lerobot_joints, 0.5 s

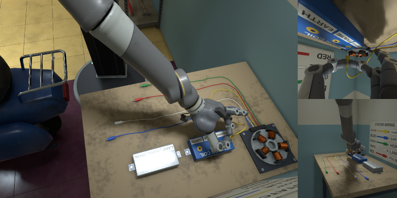R joints -4 79 41 86 -18 -19 -123, 662 515 84, 40 72 -56, -88 48 -2, 4, tips 0 -14 158, 30 89 178, 0 13 162, -30 102 174. Torso joints 882. Camera 824 208 674, -47 6 -88, 5 100 4
{"j1.pos": -4.0, "j2.pos": 78.7, "j3.pos": 40.7, "j4.pos": 85.7, "j5.pos": -17.7, "j6.pos": -19.3, "j7.pos": -123.1, "grip.pos": 2, "thumb_x.pos": 0.0, "thumb_y.pos": -14.1, "thumb_z.pos": 158.5, "index_x.pos": 30.3, "index_y.pos": 89.0, "index_z.pos": 178.4, "middle_x.pos": 0.0, "middle_y.pos": 12.8, "middle_z.pos": 161.9, "ring_x.pos": -30.3, "ring_y.pos": 102.5, "ring_z.pos": 173.8, "t1.pos": 882.0}

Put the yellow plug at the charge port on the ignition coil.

{"j1.pos": -4.1, "j2.pos": 79.4, "j3.pos": 40.6, "j4.pos": 85.1, "j5.pos": -18.1, "j6.pos": -19.4, "j7.pos": -123.0, "grip.pos": 0, "thumb_x.pos": 0.0, "thumb_y.pos": -2.9, "thumb_z.pos": 151.4, "index_x.pos": 30.3, "index_y.pos": 93.0, "index_z.pos": 176.7, "middle_x.pos": 0.0, "middle_y.pos": -6.1, "middle_z.pos": 149.9, "ring_x.pos": -30.3, "ring_y.pos": 107.5, "ring_z.pos": 170.8, "t1.pos": 882.0}
